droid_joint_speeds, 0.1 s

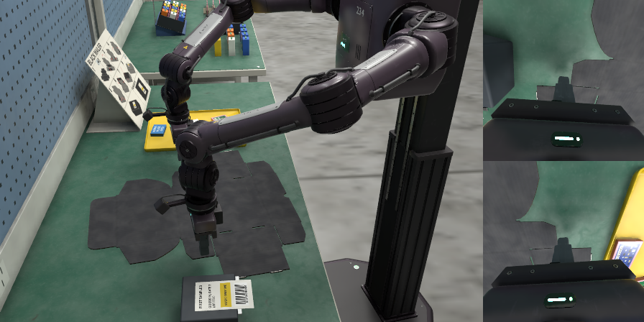R joints 85 28 -116 67 -61 7 -47, 562 -210 46, 0 1 -100, -1 -100 -1, 0. L joints 82 30 -110 65 -65 3 -53, 566 226 46, 0 0 -100, -1 -100 0, 0. Torso joints 794. Base. Camera 674 1089 806, -19 -83 -52, -97 23 -1

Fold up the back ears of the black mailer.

[-0.17, -0.09, -0.03, -0.18, 0.14, -0.02, -0.05, 1.00, -0.17, -0.15, -0.04, -0.26, 0.15, 0.01, -0.07, 1.00, 0.000, 0.000, 0.000, 0.00]
